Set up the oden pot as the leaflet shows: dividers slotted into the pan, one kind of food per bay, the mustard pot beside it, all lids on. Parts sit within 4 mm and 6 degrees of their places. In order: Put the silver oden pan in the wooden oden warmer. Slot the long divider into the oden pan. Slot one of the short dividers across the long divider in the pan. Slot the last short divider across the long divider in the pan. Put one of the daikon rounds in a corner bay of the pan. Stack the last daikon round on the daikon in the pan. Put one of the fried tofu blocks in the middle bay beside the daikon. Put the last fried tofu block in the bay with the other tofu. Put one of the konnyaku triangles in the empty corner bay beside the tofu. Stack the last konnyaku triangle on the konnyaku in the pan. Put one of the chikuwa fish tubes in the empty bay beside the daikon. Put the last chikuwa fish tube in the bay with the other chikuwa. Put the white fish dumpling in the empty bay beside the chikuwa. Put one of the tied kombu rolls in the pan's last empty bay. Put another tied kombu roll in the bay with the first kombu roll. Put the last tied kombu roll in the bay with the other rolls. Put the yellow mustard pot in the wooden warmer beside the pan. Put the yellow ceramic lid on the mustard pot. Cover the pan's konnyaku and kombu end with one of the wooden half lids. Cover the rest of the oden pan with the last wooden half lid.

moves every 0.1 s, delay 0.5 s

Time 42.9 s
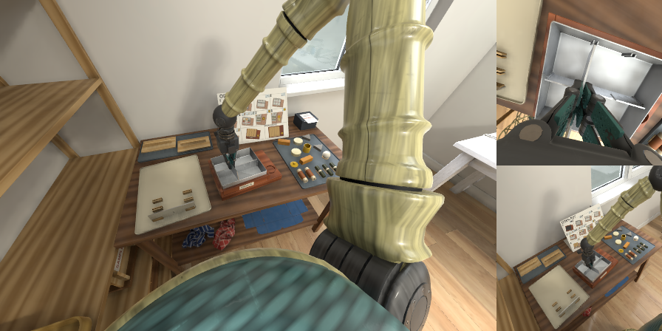C546 R478634386500600500591500542003e551485357 E467546

R498500498
R497499498
R498500499
hold
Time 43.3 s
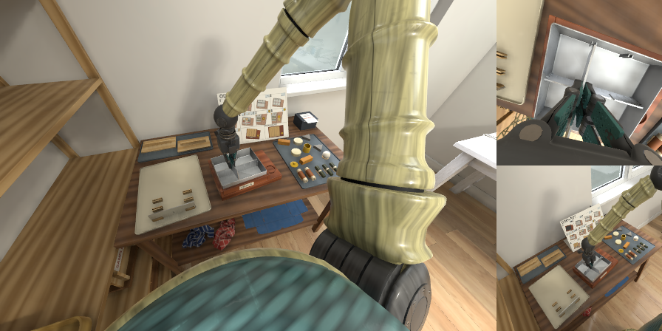C546 R478634387499600501591500542003e551484356 E467546

hold
R500501500
R500503500
R501505500
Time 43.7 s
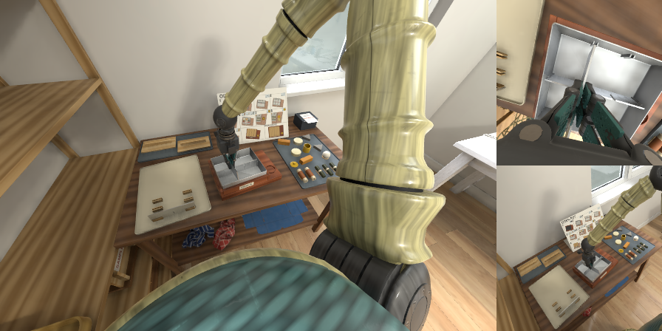C546 R478634386499600501591500542003e550484356 E467546

R501505500e499503503
R501505500e498503503
R500505500e497502502
R500506500e495501501
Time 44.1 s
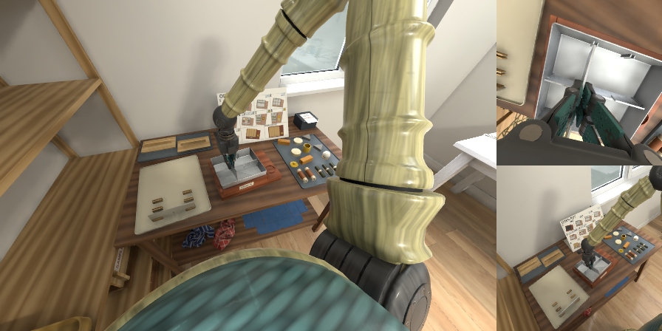C546 R478634386499600501591500542003e549484356 E467546

R500507500e493500501
R500500500501500500500e499499499
Re499499498
hold
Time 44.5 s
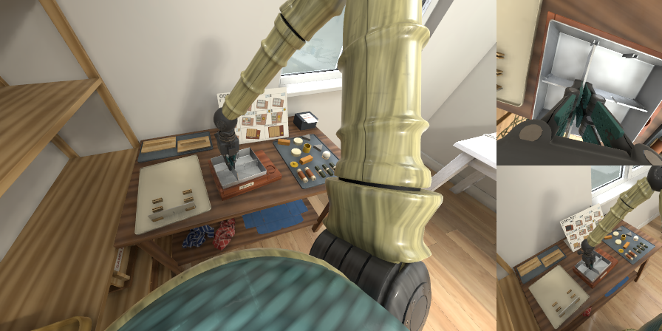C546 R478636387499600501591500542003e549486357 E467546

hold
hold
hold
R500499499500500500500
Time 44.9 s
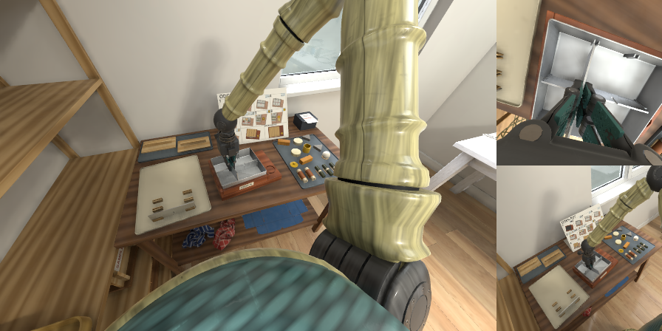C546 R478637387499600501591500542003e549486358 E467546

R500497500498500498500
R499497500496499497500
R500500499
R501502498499500500500
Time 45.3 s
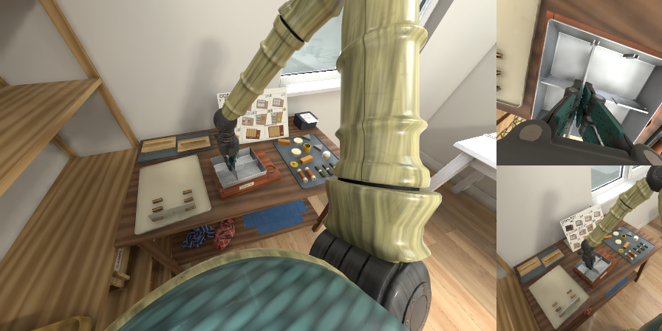C546 R478637387500600501591500542003e548486357 E467546

R500503498
R499505499
R500508500
R500500500500500500500
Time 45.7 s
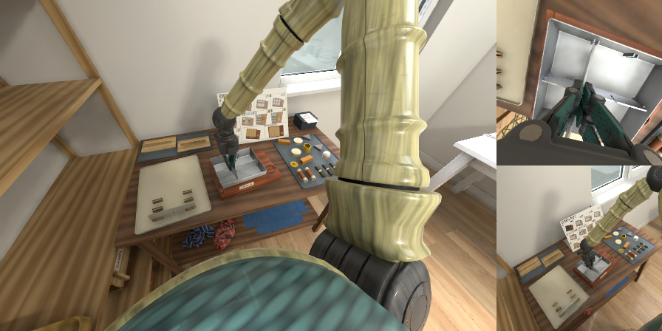C546 R478636387501600499591499542003e549487359 E467546

R500499500499500500500
hold
hold
hold
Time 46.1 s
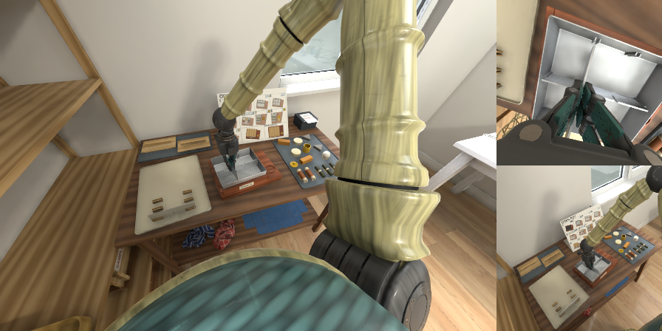C546 R478637386502600498591499542003e549487359 E467546

R500500499
hold
R501498499500501500500
R501495498501502501500
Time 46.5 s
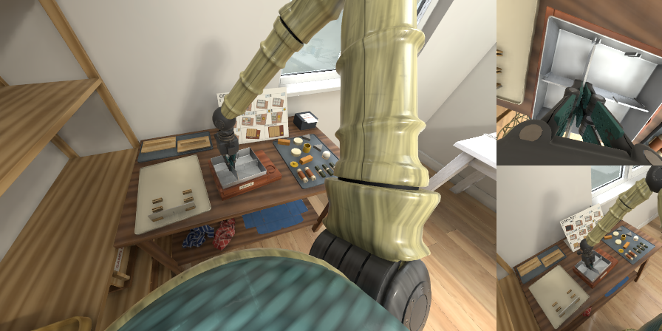C546 R478637386502600497591500542003e549487359 E467546

R501491497503502502500
R502488496505501503500
R503487494507500503500
R504487492509500504500
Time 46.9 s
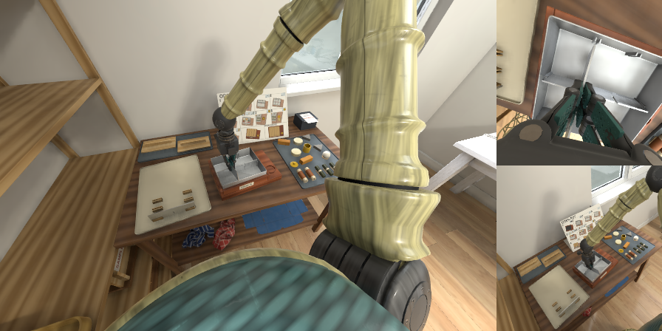C546 R478637386501600497591500542003e549487359 E467546

R505489491510500504500e487474471
R505492490509500504500e481476470
R506496492507500503500
R508499494505500502500
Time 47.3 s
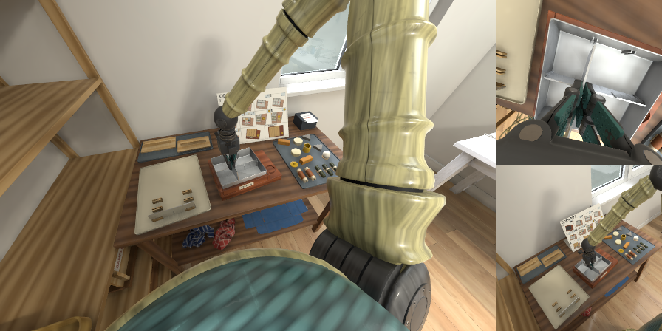C546 R479634385499600501592501540003e550483354 E467546

R508501495503500501500
R507502497502500501500
R504503499501500500500
R502502500
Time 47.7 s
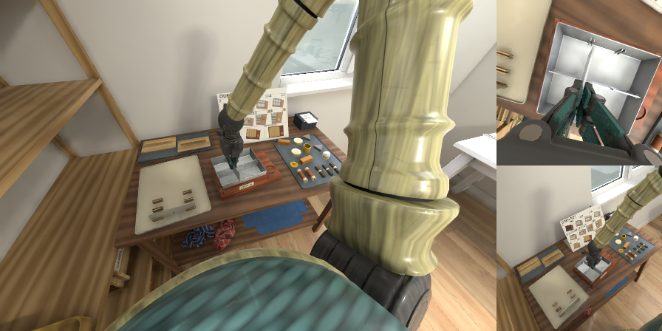C546 R481629381492599515591501540003e544472342 E467546

hold
R500500500
hold
hold
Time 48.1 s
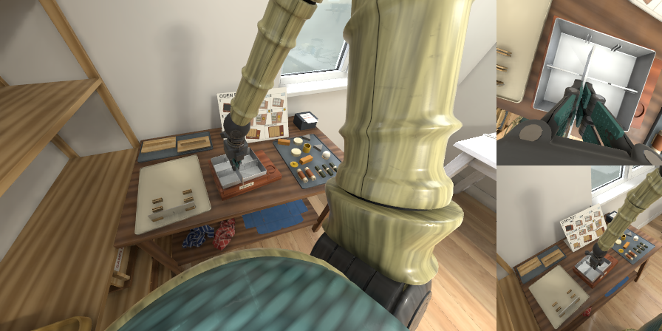C546 R484630379490597521591501541003e535467334 E467546

hold
hold
R500500500500500501500
R500501500
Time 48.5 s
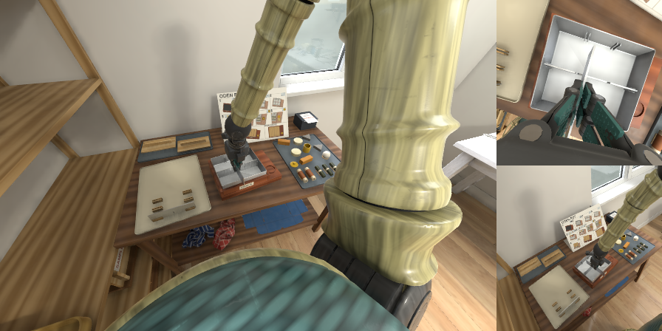C546 R484630379490597521591501541003e533467334 E467546

hold
R500501499
R500501499
R500501500
R500501500
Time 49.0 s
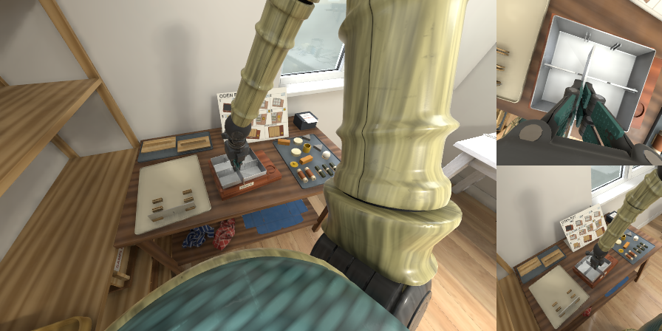C546 R484630379490597521591501541003e533467334 E467546

hold
hold
hold
hold
